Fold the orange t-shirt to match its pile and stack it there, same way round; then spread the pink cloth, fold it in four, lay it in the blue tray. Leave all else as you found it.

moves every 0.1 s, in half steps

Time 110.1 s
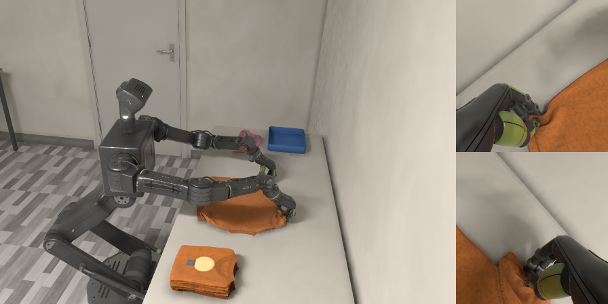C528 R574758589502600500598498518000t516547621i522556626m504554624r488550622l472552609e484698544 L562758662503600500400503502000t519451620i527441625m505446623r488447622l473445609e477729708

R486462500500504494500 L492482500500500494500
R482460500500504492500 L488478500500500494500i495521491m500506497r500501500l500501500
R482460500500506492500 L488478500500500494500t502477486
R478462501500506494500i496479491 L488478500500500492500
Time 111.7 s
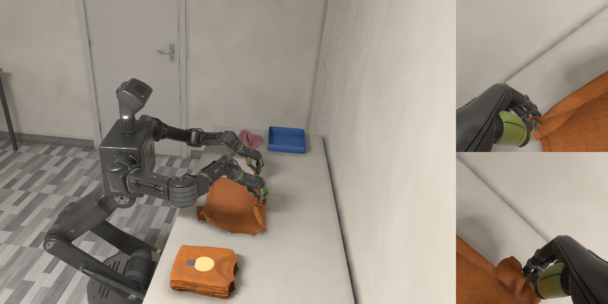C528 R543735589525597499597475503000t516547622i522556626m504554625r488549622l472551609e472684521 L547746663524597499403524502000t517451620i524441626m504446623r488448622l472447609e467732720

R448504499500506494500e492504488 L472498501500500492500
R448508499500506494500e494504492 L474500501500500492500
R448512499500506492500 L474502501500500492500
R452518501500506492500 L476508501500500492500
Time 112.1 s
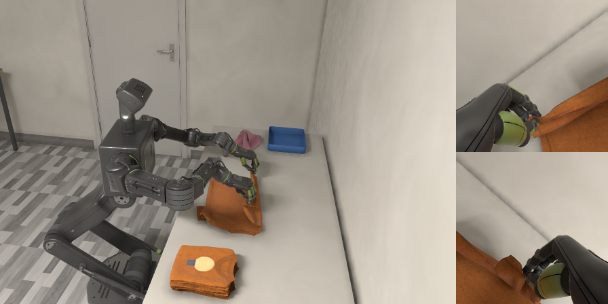C528 R533737589530595498595470499000t516547622i522556626m504554625r488549622l472551609e470685518 L542746663529596499404529502000t517451620i524441626m504446623r488448622l472447609e463734724

R458526501500506492500 L478512503500500492500
R464530499500506494500 L482512500500500492500
R472530499500504494500 L484514500500500492500
R478530501500504492500 L488514500500500494500
